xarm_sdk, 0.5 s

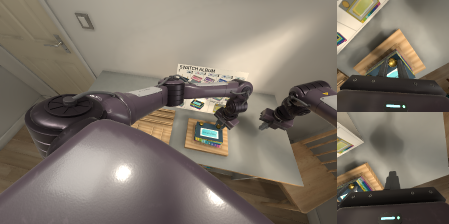R 627 -175 161, 0 0 -100, 12 -99 0, 0. L 531 2 106, 0 0 -100, -29 -96 0, 24. Base. Head 39 58. Camera 112 42 752, 41 33 -85, 62 -78 0
right.set_servo_cartesian([627.3, -175.1, 160.7, -179.9, -0.1, 6.8])
right.set_gripper_position(0)
left.set_servo_cartesian([531.4, 1.6, 106.1, -179.9, 0.2, -16.7])
left.set_gripper_position(189)
base.move(0.0, 0.0, 0.0)
head.move(38.6, 58.1)

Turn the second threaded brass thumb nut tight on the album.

right.set_servo_cartesian([627.3, -175.1, 160.8, -179.9, -0.1, 6.7])
left.set_servo_cartesian([531.6, 2.1, 106.1, -180.1, 0.1, -83.7])
left.set_gripper_position(0)
base.move(-0.1, 0.0, 0.0)
